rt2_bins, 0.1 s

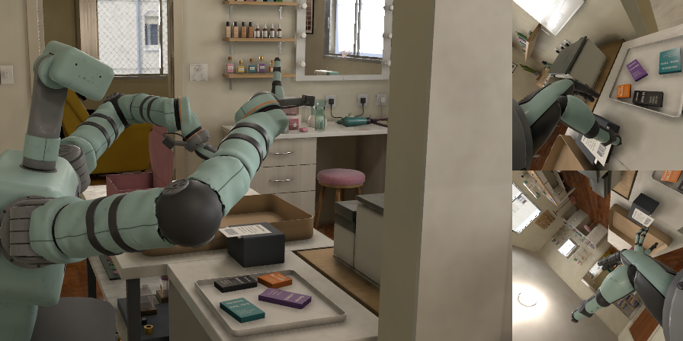R 517 -27 468, 23 68 70, 14 69 -71, 81, tips 13 -10 103, 18 89 104, 3 90 105. L 434 183 197, 1 0 -100, -93 37 -1, 75, tips 13 4 104, 18 -83 105, 4 -84 105. Base. Camera 210 -1362 567, 19 96 -20, 98 -20 1

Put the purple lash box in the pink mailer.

0 141 113 129 168 175 128 0 128 128 128 128 128 128 128 128 128 128 128 128 128 128 128 18 128 128 128 128 128 128 128 128 128 128 128 128
